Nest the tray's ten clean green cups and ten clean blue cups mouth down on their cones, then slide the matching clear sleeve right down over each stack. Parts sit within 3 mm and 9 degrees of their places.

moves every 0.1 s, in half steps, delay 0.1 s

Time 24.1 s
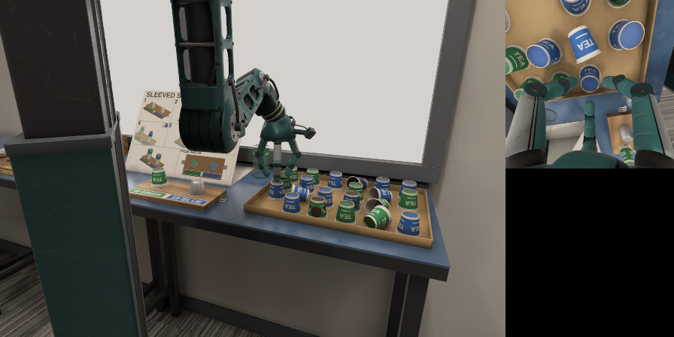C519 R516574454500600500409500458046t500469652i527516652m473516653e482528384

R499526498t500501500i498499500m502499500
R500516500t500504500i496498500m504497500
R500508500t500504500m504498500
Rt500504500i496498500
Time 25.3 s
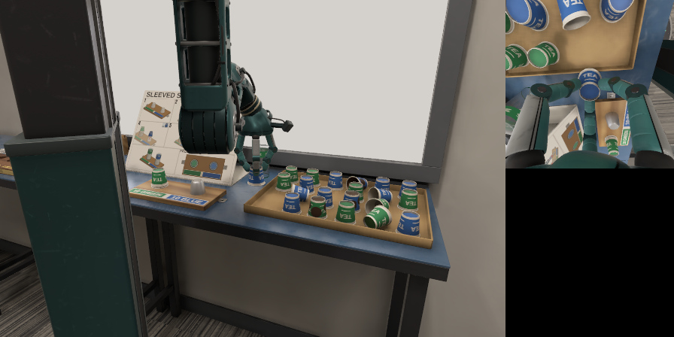C519 R498569455501600500415501447031t500476652i521512652m480511652e481528382

R390484510499476503500
R389488508499476503500
R395492507499476503500
R415502506499480503500
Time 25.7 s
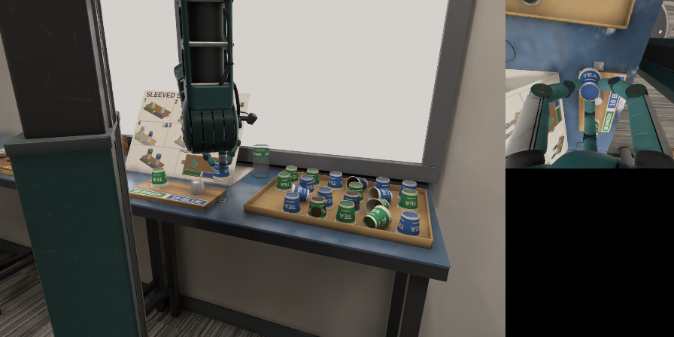C519 R475565457501600500426501433030t500476652i521512652m480511652e481528385

R439508505501488502500
R468508503500494500500
R489502501t500504498i495497498m506496497
Rt500503499i496498499m505497498
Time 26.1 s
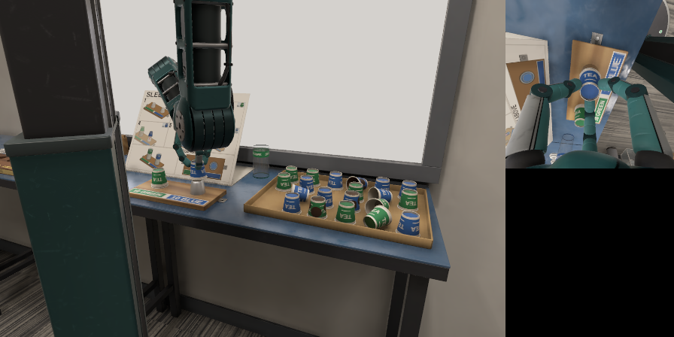C519 R461566458501600501434501425030t500477652i520512652m480511652e479527388

R500500500499500503500
hold
hold
R500516500502500504500
